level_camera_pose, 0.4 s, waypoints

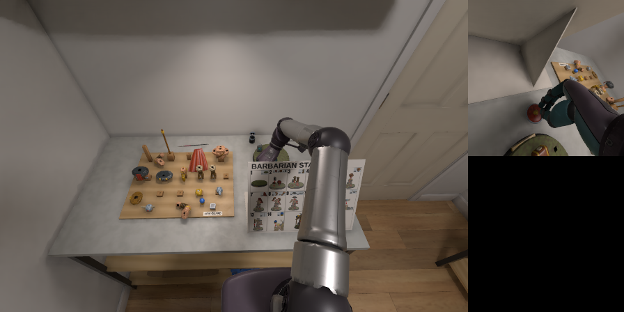R 151 775 576, 0 100 0, -70 0 -71, 0, tips 15 42 122, 24 53 125, 6 55 124, -10 42 57, -22 41 52. Base. Camera 828, 0 75 66, 100 0 0
R538694394500600500430500429000t500500500i500500500m500500500r500500500l500500500 B500500500

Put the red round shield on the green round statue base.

R538694394500600500430500429057t500469502i500529500m500528501r500498508l501498506
